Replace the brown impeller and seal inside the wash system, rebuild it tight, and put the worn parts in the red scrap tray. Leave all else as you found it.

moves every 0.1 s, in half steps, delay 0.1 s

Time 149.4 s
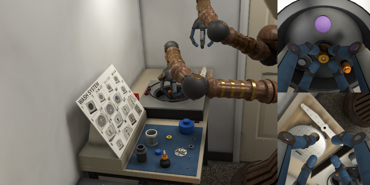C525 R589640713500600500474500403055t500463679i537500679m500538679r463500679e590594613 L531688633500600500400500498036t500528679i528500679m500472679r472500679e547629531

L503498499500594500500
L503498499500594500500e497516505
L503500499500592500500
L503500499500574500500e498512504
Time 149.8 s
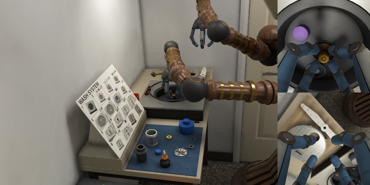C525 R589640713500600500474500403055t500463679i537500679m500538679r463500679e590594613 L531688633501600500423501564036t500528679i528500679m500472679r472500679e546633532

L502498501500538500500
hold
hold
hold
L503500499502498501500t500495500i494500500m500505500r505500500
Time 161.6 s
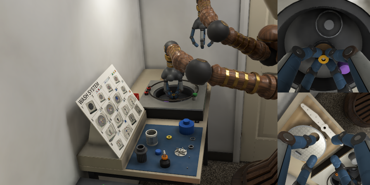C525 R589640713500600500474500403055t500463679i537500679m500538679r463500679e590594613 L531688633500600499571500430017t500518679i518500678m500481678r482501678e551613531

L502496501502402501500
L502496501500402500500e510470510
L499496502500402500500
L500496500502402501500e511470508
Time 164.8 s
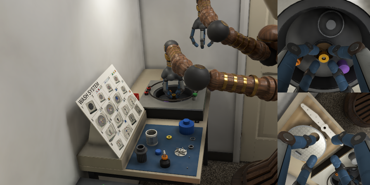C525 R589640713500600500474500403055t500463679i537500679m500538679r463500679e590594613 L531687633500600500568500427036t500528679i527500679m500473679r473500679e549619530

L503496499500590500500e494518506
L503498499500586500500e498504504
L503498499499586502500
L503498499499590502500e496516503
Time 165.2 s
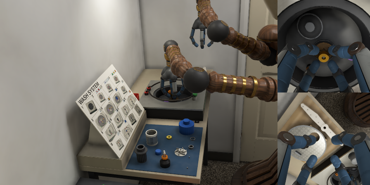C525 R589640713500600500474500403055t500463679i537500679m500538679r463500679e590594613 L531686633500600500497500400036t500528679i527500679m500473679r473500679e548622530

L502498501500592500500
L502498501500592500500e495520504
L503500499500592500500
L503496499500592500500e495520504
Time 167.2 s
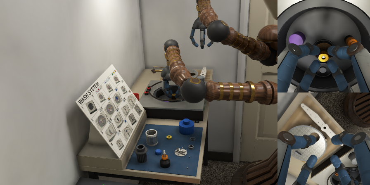C525 R589640713500600500474500403055t500463679i537500679m500538679r463500679e590594613 L531686633500600499447501585032t500526679i526500679m500474679r474500679e546634532

L501498498502484501500t500495500i495500500m500505500r505500500
L503498499500472500500t500495500i495500500m500505500r505500500e502486501
L502498501500446500500t500495500i494500500m500506500r501500500e507454499
L502500501500420500500t500496498i494500497m500506497r506500497e508454498
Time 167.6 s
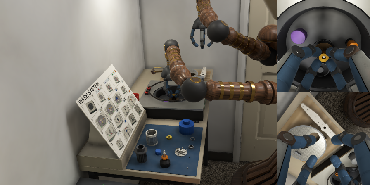C525 R589640713500600500474500403055t500463679i537500679m500538679r463500679e590594613 L531686633500600500437500577022t500520679i521500680m500479680r479500680e546633532

L503500499500408500500t500491494i485500491m500516490r516501491
L503500499501406498500t500484490i476500484m500525484r525501485e503486499
L502498501500406500500t500482489i474500483m500526483r526500484
L502496501500408500500t500483490i475500484m500525484e504482502
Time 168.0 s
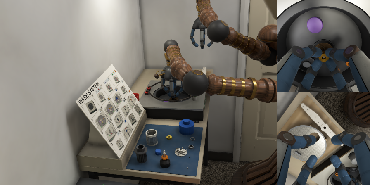C525 R589640713500600500474500403055t500463679i537500679m500538679r463500679e590594613 L531686633500600500403500522018t500519678i519500679m500481678r481500678e548625531

L502496501500408500500
L502496501500410500500
L502496501500414500500
L502496501500412500500
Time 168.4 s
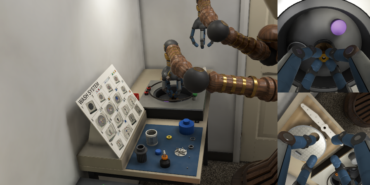C525 R589640713500600500474500403055t500463679i537500679m500538679r463500679e590594613 L531686633500600500415500447017t500519678i518499678m500481678r481500678e548622531

L502496501500410500500e504486502
L502498501500408500500
L502498501500404500500e505482503
L502496501500402500500
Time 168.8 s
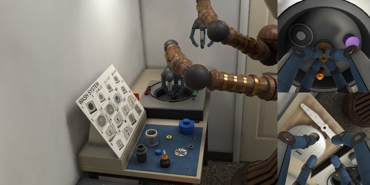C525 R589640713500600500474500403055t500463679i537500679m500538679r463500679e590594613 L531686633500600500469500405017t500519678i518499678m499482678r481501678e549619531

L502498501500402500500e507476504
L500498500500404500500
L502498501500404500500e509474505
L500498500500402500500i476502485m501524485r525498485
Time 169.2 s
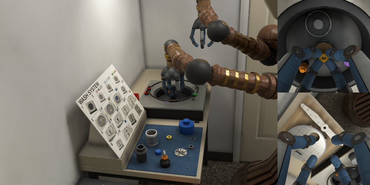C525 R589640713500600500474500403055t500463679i537500679m500538679r463500679e590594613 L531686633500600500534500406017t500519678i518499678m499482678r481501678e551613531

L501498498500402500500e509476505
L503498499500404500500e512472504
L503498499500404500500
L502498501502402501500e512472507
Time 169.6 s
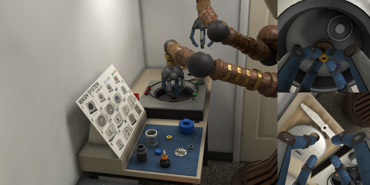C525 R589640713500600500474500403055t500463679i537500679m500538679r463500679e590594613 L531686633500600500593499462017t500519678i518499678m499482678r481501678e554606532

L503498499502402501500
L503498499500404500500e513470509
L502498501500404500500
L502498501500402500500e516468513
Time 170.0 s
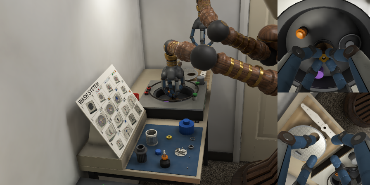C525 R589640713500600500474500403055t500463679i537500679m500538679r463500679e590594613 L531686633500600500593500535017t500519678i518499678m499482678r481501678e557599533

L503498499500400500500
L503498499500402500500e517468514
L501498498500406500500
L503494499500436500500e504494505
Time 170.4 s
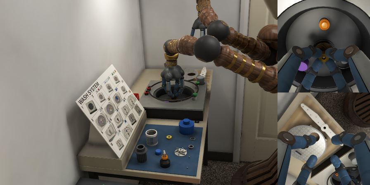C525 R589640713500600500474500403055t500463679i537500679m500538679r463500679e590594613 L531686633501600500544500590017t500519678i518499678m499482678r481501678e561591536

L503492499502474501500i477503485m503524485e493514496
L503492499e491516495
Le493510501
hold
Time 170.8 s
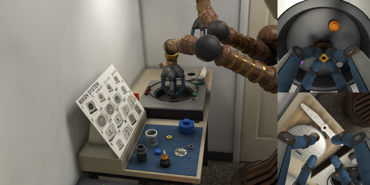C525 R589640713500600500474500403055t500463679i537500679m500538679r463500679e590594613 L531685633500600500524499597017t500519678i518500678m500482678r481500678e562590536

hold
L501478498499516502500e489518494
L499456493499532502500e481532481
L494444469500550500500e474552456
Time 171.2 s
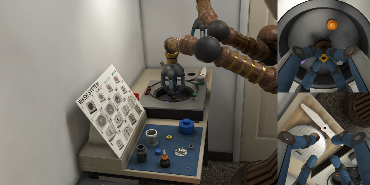C525 R589640714500600500474500403055t500463679i537500679m500538679r463500679e590594613 L531682633500600500533500594017t500519678i518500678m500482678r481500678e561591535

L487442443500564500500e477554438
L479454416500574500500e491540425
L478466402498580499500e501528417
L475480394498580499500e505530414
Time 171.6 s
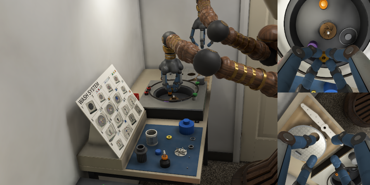C525 R589640713500600500474500403055t500463679i537500679m500538679r463500679e590594613 L528671619499600501574500567017t500519678i518500678m500482678r481500678e558600521

L475488394498580499500e507534415
L475496394498580499500e509540419
L476502396498580499500e512542422
L475510398497578501500e514544428
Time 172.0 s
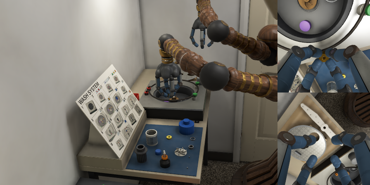C525 R589640713500600500474500403055t500463679i537500679m500538679r463500679e590594613 L522669596500600501599500512017t500519678i518500678m500482678r481500678e560606501

L476520401497578501500e514548432
L479534405497578501500e514556435
L481552413498580499500e513562441
L483570425498580499500e510568451
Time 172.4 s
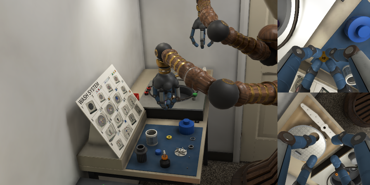C525 R589640713500600500474500403055t500463679i537500679m500538679r463500679e590594613 L517673577500600501592501461017t500519678i518500678m500482678r481500678e565617484

L489576449497572501500e504566468
L495572472497558501500e501554480
L500558491497536501500
L503544499499514502500
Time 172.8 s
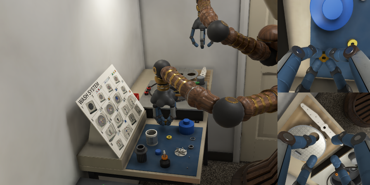C525 R589640713500600500474500403055t500463679i537500679m500538679r463500679e590594613 L514691564501600500556500417017t500519678i518500678m500482678r481500678e567630475

L502526501
L503514499500500500500
L504506502
L503504504
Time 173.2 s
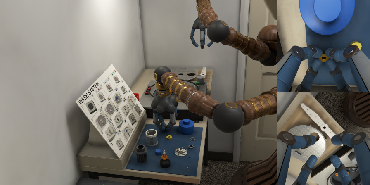C525 R589640713500600500474500403055t500463679i537500679m500538679r463500679e590594613 L514697564500600501553500415017t500519678i518500678m500482678r481500678e567635474

hold
L502498501
hold
hold
Lt500483489i477503486m501523486r525497484
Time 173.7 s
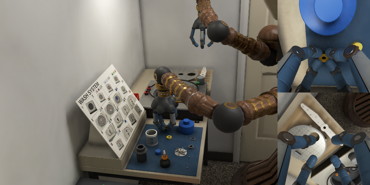C525 R589640713500600500474500403055t500463679i537500679m500538679r463500679e590594613 L514697564500600500553500415017t500519678i518500678m500482678r481500678e567636474

hold
hold
L503498504
hold
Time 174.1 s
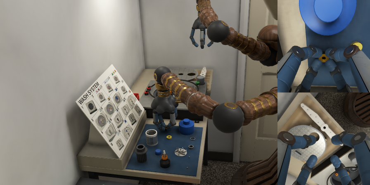C525 R589640713500600500474500403055t500463679i537500679m500538679r463500679e590594613 L514697564500600500553500415017t500518678i518500678m500481678r481500678e567636474

hold
hold
Lt500491496i488502494m501512494r513499493
L502496501t500500501i499500500m500501500r501500500
Lt500501500i501500500m500499500r499500500
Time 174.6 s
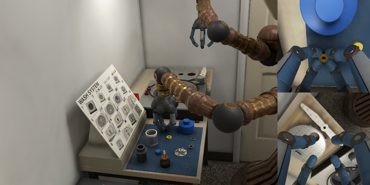C525 R589640713500600500474500403055t500463679i537500679m500538679r463500679e590594613 L514697564500600500553500415018t500519678i519500678m500481679r481500678e566636474

Lt500501499i501500499m500499499r499500499
Lt500502499i501500499m500498499r498500499
Lt500502499i502500499m500498499r498500499
Lt500506500i507500500m500493500r493500500
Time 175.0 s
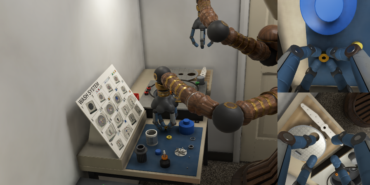C525 R589640713500600500474500403055t500463679i537500679m500538679r463500679e590594613 L514697564500600500553500415023t500522678i521500678m500479678r478500678e566636474

hold
Lt500504501i505500501
Lr498500501
hold
hold
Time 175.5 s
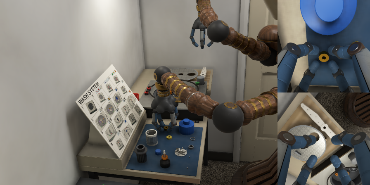C525 R589640713500600500474500403055t500463679i537500679m500538679r463500679e590594613 L514697564500600500553500415035t500527679i527500679m500472678r472500678e566636474

R489504483t500495500i505500500m500505500r495500500 L504480502
R472512460 L504462502
R458518439 L502454501e497476510
R448520424 L502456501e497476510
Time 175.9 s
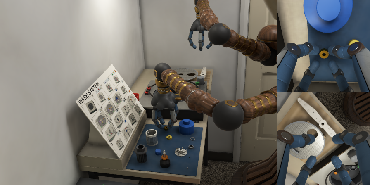C525 R586642709500600500474500403062t500459679i540500679m500541679r460500679e591597609 L514693564500600500553500415036t500527679i528500679m500472678r472500679e567634475

R438524412 L502472501e499484506
R434528408 Le497496505
R432528407e531540435
R431526404499502502500e546512439
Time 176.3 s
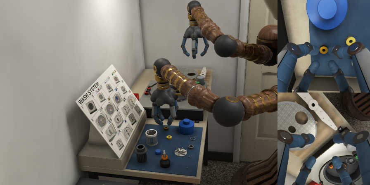C525 R573647690501600501474501403065t500458679i542500679m500542679r458500679e595608593 L514687564500600500553500415036t500527679i528500679m500472678r472500679e567630475

R431526404e544516444
R433526405e542508455
R431530404e541502461
R431530404e531514467
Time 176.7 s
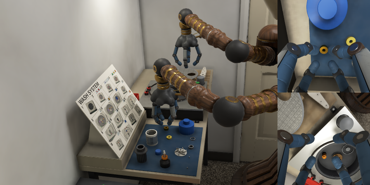C525 R557653668501600501473501404065t500458679i542500679m500543679r458500679e605611580 L514687564500600500553500415036t500527679i528500679m500472678r472500679e567630475

R432534407
R435542410e519518478
R440554418e521504482
R448562424e511518483
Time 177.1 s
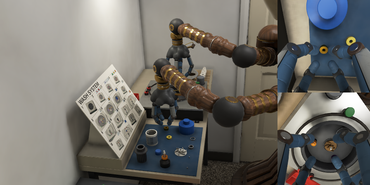C525 R540663645501600501473501404065t500458679i542500679m500543679r458500679e611615573 L514687564500600500553500415036t500527679i528500679m500472678r472500679e567630475

R460566442
R474566463
R486558483
R494544494
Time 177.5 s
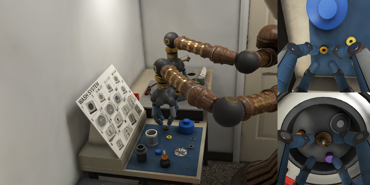C525 R532677633501600501473501404065t500458679i542500679m500543679r458500679e613622570 L514687564500600500553500415036t500527679i528500679m500472678r472500679e567630475

R500524500
R502506501499502502500
hold
hold
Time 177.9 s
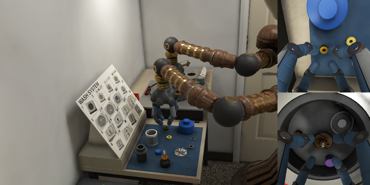C525 R532682633500600500472500404065t500458679i542500679m500543679r458500679e613625569 L514687564500600500553500415036t500527679i528500679m500472678r472500679e567630475

hold
hold
R503498504
hold
R503498504
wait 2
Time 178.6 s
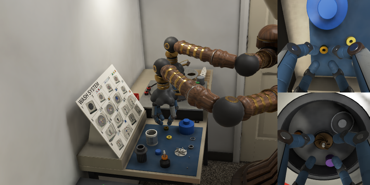C525 R532682633500600500472500404065t500458679i542500679m500543679r458500679e613625569 L514687564500600500553500415036t500527679i528500679m500472678r472500679e567630475

hold
R502512501
R502528501
R502532501
R502530501
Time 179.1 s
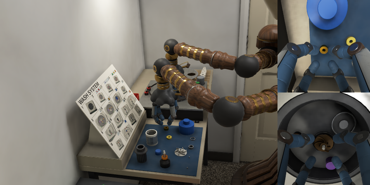C525 R531685633500600500472500404065t500458679i542500679m500543679r458500679e613626569 L514687564500600500553500415036t500527679i528500679m500472678r472500679e567630475

R504524502
R504518502
hold
hold
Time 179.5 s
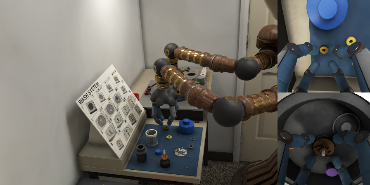C525 R532691633500600500472500404065t500458679i542500679m500543679r458500679e613629568 L514687564500600500553500415036t500527679i528500679m500472678r472500679e567630475

hold
Rt500505500i495500500m500494500r505500500
hold
Rt500505500i495500500m500494500r505500500
Rt500505500i494500500m500494500r506500500
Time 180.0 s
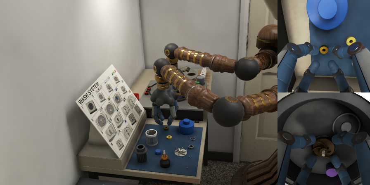C525 R531691633500600500472500404056t500462679i538500679m500538679r462500679e613629568 L514687564500600500553500415036t500527679i528500679m500472678r472500679e567630475

Rt500505500i495500500m500494500r505500500
Rt500505500i494500500m500494500r506500500
Rt500503499i496500498m500495498r504500498
Rt500508496i488500495m500488494r512500495
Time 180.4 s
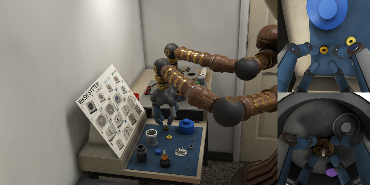C525 R532691633500600500472500404049t500466680i534500680m500534680r465500680e613629568 L514687564500600500553500415036t500527679i528500679m500472678r472500679e567630475

Rt500513494i481500491m500480490r519500491
Rt500515493i479500490m501478489r521500490
Rm501479490
hold
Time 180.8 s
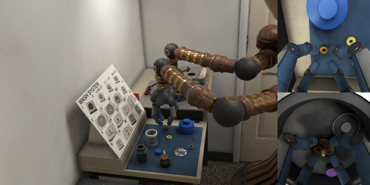C525 R531691633500600500472500404046t500467679i532500678m499533678r467500679e613629568 L514687564500600500553500415036t500527679i528500679m500472678r472500679e567630475

Ri481499491
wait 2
R502478501499494502500
R502454501500488504500
R493432501502482505500
R480420499503478506500
